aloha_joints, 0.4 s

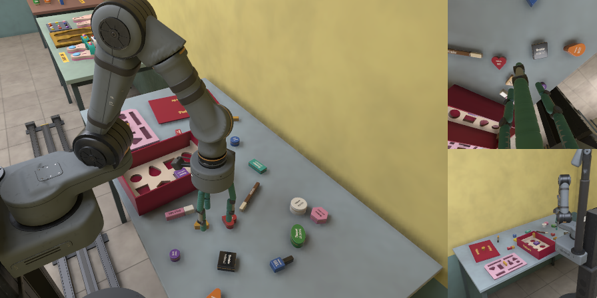R joints -4 45 15 135 -8 35 -43, 406 -153 104, -1 1 -100, -13 -99 -1, 66. Torso joints 719. Base. Camera 152 -615 755, 41 66 -63, 85 -53 0
[-0.067, 0.785, 0.261, 2.363, -0.146, 0.616, -0.752, 0.52, 0.719, 0.000, 0.000, 0.000]

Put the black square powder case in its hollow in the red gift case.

[0.067, 0.804, 0.465, 2.279, -0.114, 0.470, -0.828, 0.52, 0.719, 0.000, 0.000, 0.000]
